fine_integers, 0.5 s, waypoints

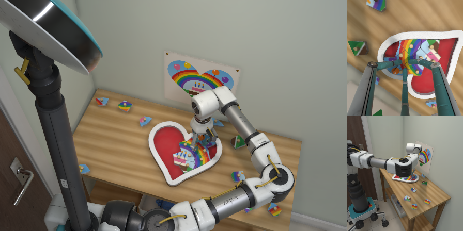R 537 -274 59, 4 -1 -100, -15 99 -1, 22, tips 0 -17 200, 15 9 200, -15 9 200. Base. Camera -310 -299 1472, 56 9 -82, 19 -98 2
53679,-27431,5858,-2289,30941,-175,2208,0,-1716,19965,1511,879,19975,-1536,874,19994,0,0,0

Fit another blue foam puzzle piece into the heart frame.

61431,-8131,6164,-1594,31085,458,2221,0,-1709,19968,1495,883,19980,-1504,887,20006,-4,-9,-4
